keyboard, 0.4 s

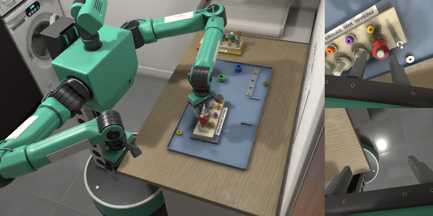R -237 916 623, 0 100 0, -50 0 -87, 110. L 53 1047 959, 0 100 0, -84 0 -54, 43. Base. Camera 1161, -8 72 69, 99 12 0

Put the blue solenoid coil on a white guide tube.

L> d36 r10 w64 q9 z8
